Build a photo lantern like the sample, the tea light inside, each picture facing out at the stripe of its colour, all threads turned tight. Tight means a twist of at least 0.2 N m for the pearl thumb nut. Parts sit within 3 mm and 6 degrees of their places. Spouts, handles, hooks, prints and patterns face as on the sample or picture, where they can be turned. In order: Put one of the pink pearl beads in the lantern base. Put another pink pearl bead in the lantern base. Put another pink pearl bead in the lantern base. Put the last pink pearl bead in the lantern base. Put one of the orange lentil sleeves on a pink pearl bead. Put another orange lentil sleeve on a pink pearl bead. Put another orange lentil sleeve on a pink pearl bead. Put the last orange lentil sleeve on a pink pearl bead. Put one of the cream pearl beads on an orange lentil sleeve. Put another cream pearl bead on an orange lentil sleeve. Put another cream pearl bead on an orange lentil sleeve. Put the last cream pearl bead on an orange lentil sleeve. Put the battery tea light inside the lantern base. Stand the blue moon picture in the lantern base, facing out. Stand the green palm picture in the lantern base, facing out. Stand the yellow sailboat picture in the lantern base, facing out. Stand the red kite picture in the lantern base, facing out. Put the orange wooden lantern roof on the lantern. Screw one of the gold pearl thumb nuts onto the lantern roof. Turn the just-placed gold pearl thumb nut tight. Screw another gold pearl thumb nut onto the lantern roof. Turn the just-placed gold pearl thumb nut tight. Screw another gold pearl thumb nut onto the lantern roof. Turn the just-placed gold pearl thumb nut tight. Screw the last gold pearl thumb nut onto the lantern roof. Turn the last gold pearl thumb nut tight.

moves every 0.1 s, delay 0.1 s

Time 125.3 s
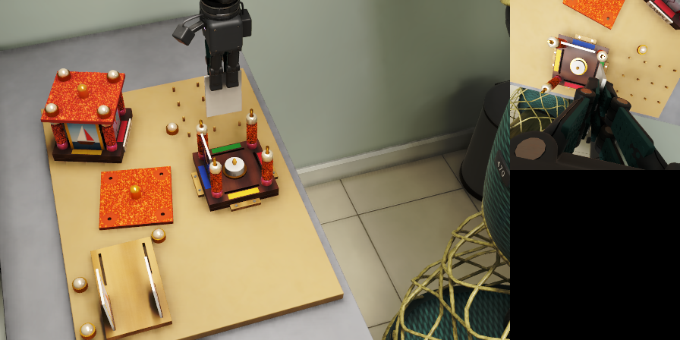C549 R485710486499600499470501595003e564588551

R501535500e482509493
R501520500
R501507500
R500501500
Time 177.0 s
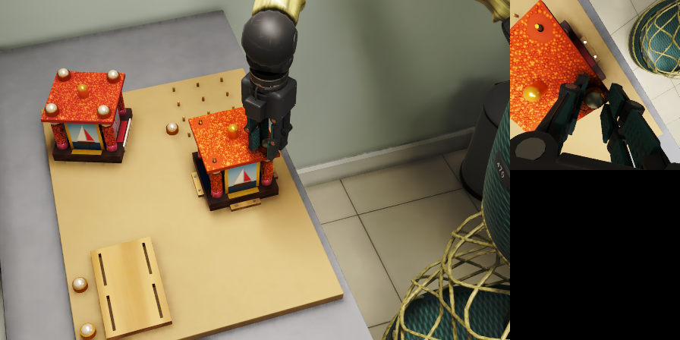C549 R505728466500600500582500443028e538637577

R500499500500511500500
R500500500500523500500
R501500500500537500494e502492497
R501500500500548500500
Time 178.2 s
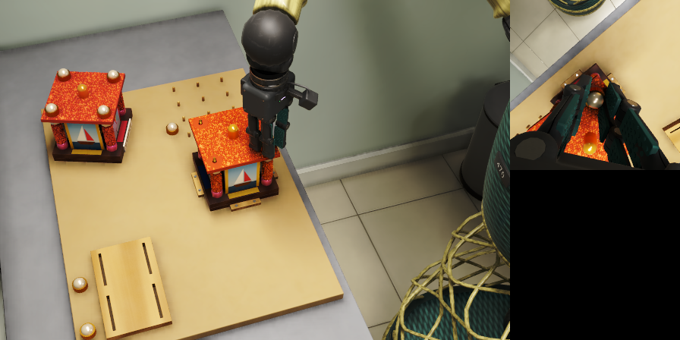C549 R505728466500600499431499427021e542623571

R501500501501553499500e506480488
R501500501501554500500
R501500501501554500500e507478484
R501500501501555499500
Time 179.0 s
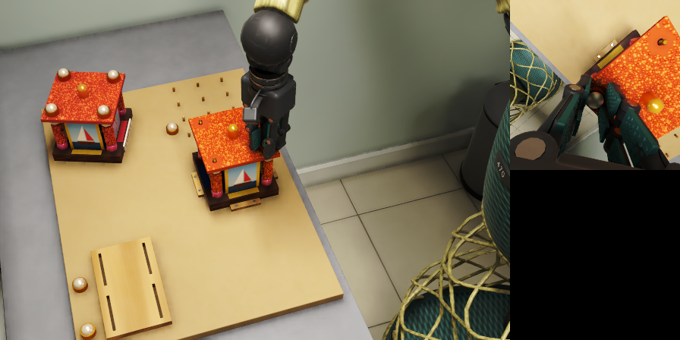C549 R505728466500600498431501572021e548604558

R501500501501558499500e513470466
R501500501501559499500e513469461
R501500501502559499500e514470457
R501500501502558499500
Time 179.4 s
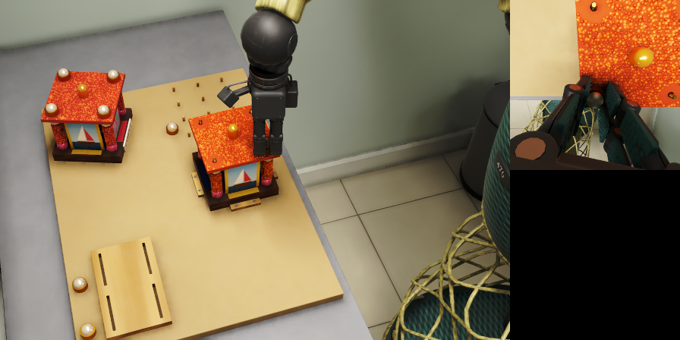C549 R505728466500600498510502599021e554592544

R501500501501558499500e516473451
R501500501501559500500e516475450
R501500501502559500500
R501500501502558499500e516481446
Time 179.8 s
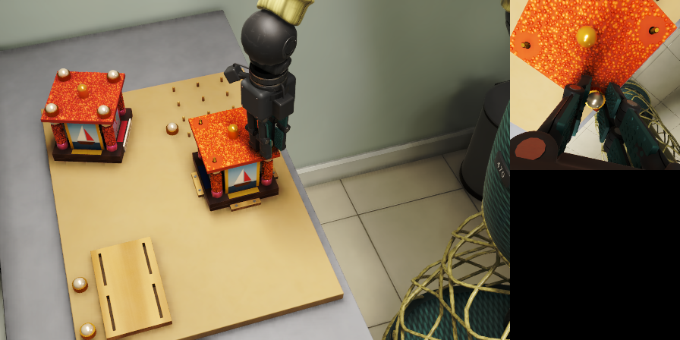C549 R505728466500600498583501556021e560581525

R501500501501559499500
R501500501501559499500e515488449
R501500501502559499500
R501500501502559500500e515493448
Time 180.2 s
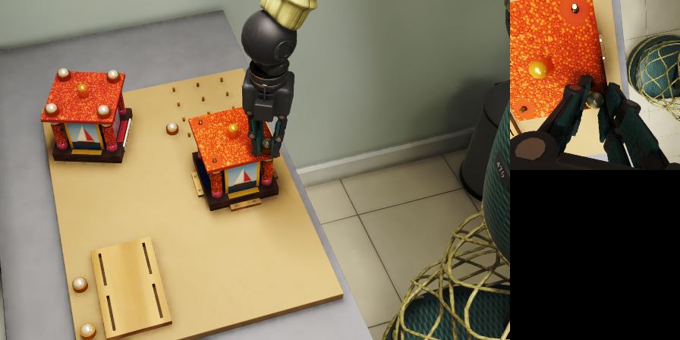C549 R505728466500600498596499472021e567574504

R501500501502558500500
R501500501501543500500
R501500501501520500500
R501500501501505500500
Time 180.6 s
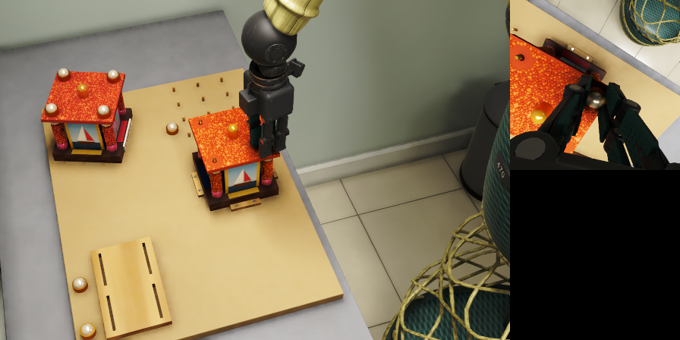C549 R505728466500600498547499412021e572572485

hold
R500500500500500500500
hold
hold
hold
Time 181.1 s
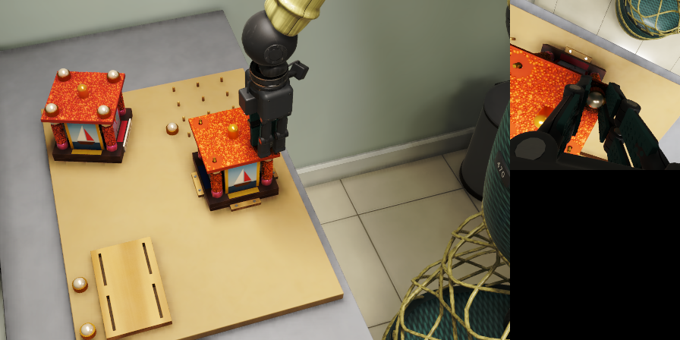C549 R505728466500600499543499410021e573572483

hold
R501500501501488500510e501500498
R501500502501474500507e500500500
R501500501500459500500
R500500500500448500500
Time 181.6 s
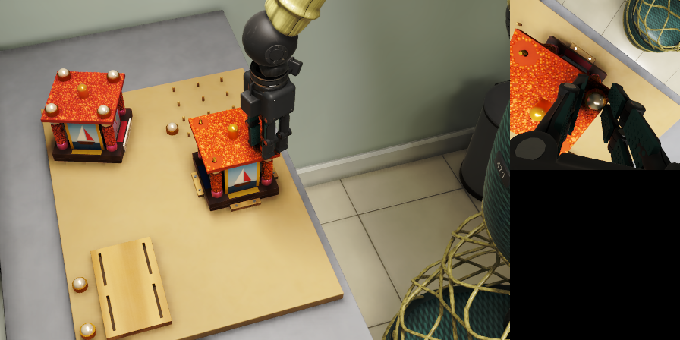C549 R506728466500600500565500424028e573572483

R500500500500442500500
R500500500500441500500e486506550
R500500499499442500500
R500500500499442500500
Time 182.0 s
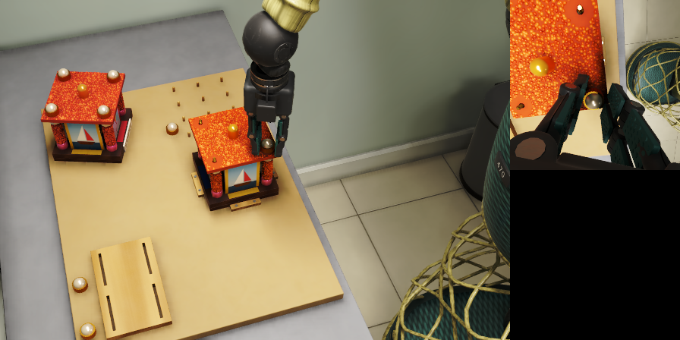C549 R506728466500600500600500500028e568574500

R500500500500442500500e485515550
R501500499500442500500
R500500499500442500500e483521550
R500500500500442500500
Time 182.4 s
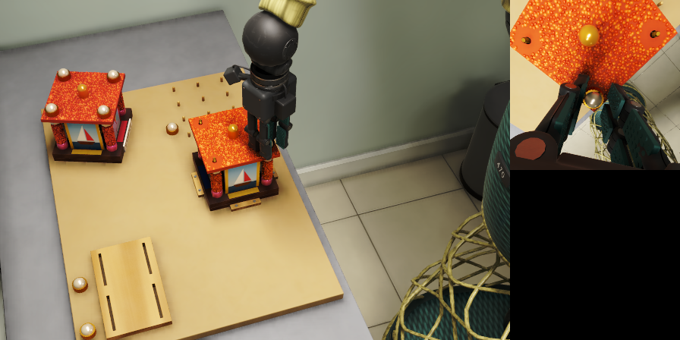C549 R506728466500600499564501577028e561580522

R500500500500442500500e483527547
R500500499500442500500
R500500499499441500500e484531542
R500500499499442500500
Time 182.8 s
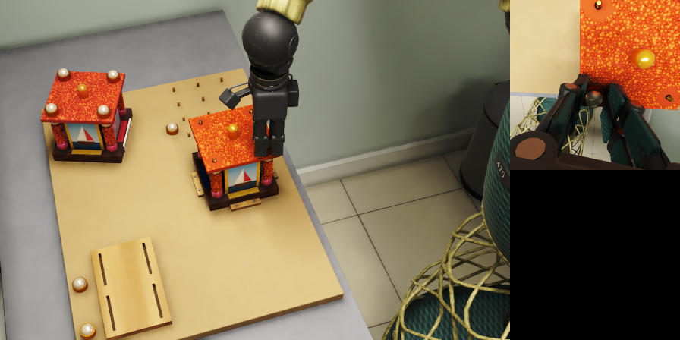C549 R505728467500600500482500598028e554591542

R501501500500443500500e487531533
R501500499500444500500
R500500499500444500500e489528526
R500500499500444500500
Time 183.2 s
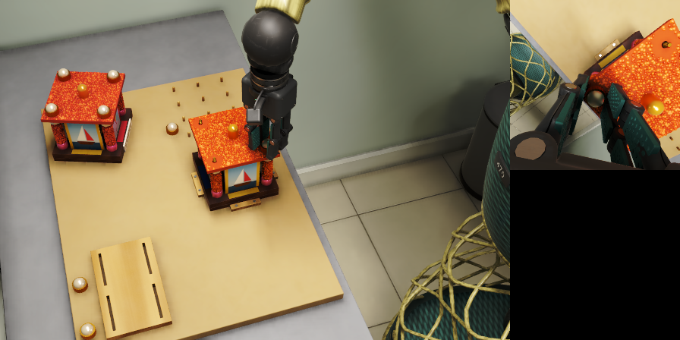C549 R505728467500600499414500551028e548604557

R500501500500445500500e491525520
R500500499499446500500
R500500499499447500500e493523517
R501500499500447500500
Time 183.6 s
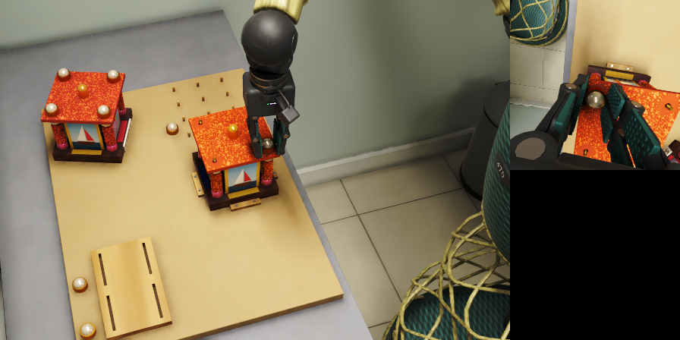C549 R505728466500600499404500472028e544615565

R501500500500447500500e493521512
R500500500500447500500
R500500500499447500500e495519511
R500500499499446500500
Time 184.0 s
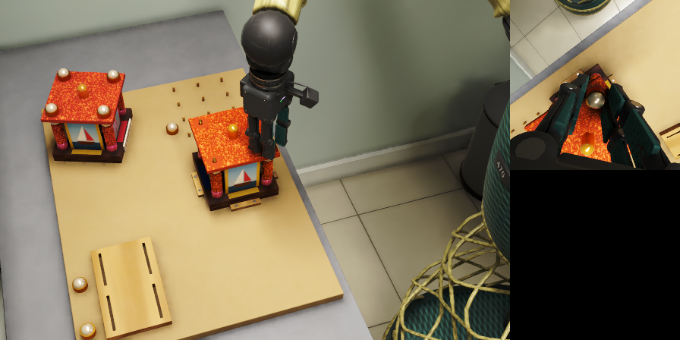C549 R505728467500600500453500412028e542623571

R500500499500446501500e495518509
R500500499500447501500
R501500500500447500500e496516507
R500500500500447500500
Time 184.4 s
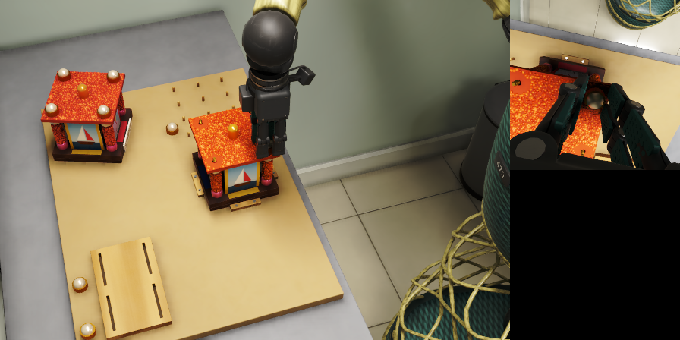C549 R505728467500600500531500405028e539630574

R500500500500447500500e496515506
R500500499500461500500
R500500499500482500500
hold
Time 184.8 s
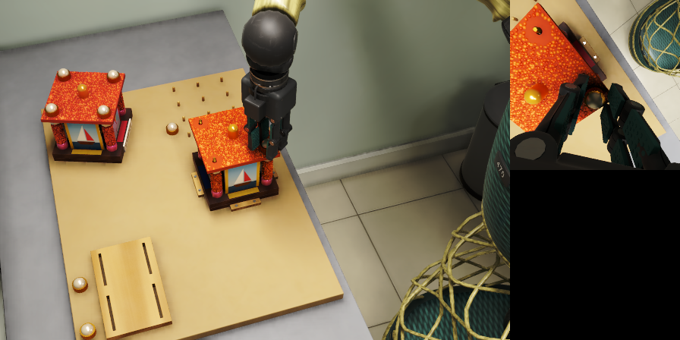C549 R505729467500600500582500443028e538636577

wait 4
R500500499
hold
hold
R500500500500502500490
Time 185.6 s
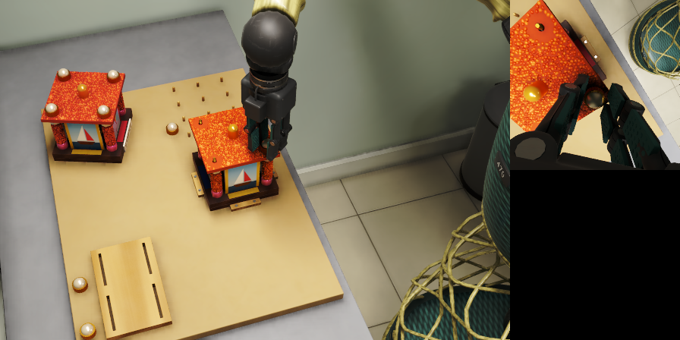C549 R505729466500600500582500443028e538636577

R500500500500511500500
R500500499500523500500
R500500499500537500493e502492497
R500500499500548500500
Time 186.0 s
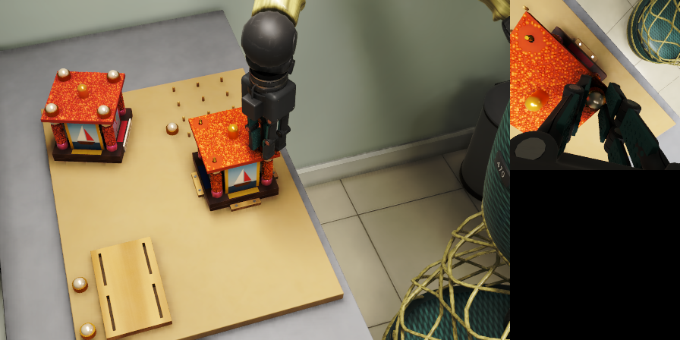C549 R505729466500600500566500425022e538635576

R500500499500553500500e503487494
R500500499500554500500
R500500499500553500500e504485493
R500500499500553499500
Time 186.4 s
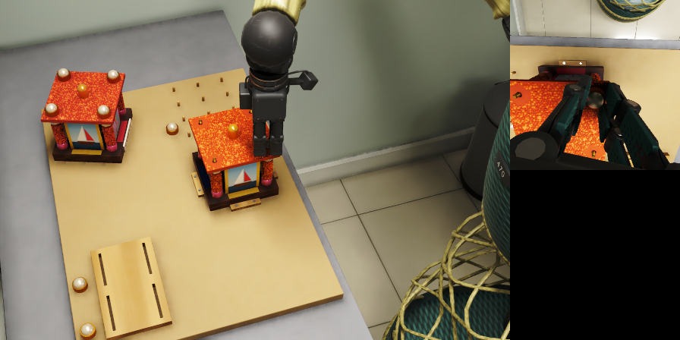C549 R505729466500600499494499400021e540629574

R500500499500553499500e505483490
R500500499501553500500e505482490
R500500499501554500500
R500500499501554500500e505479487
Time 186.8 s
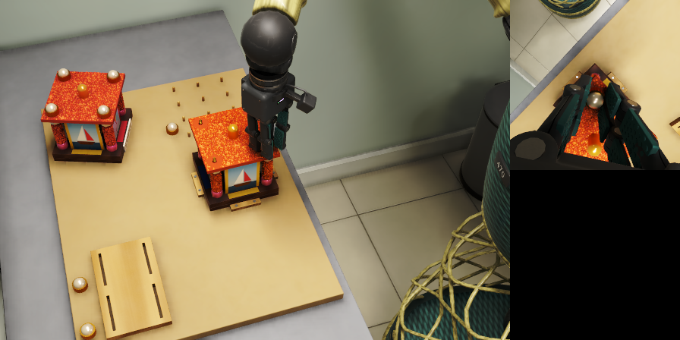C549 R505729466500600499425499434021e542622570

R500500499501553500500
R500500500500554500500e507478484
R500500500500556499500
R500500500501556499500e508476480
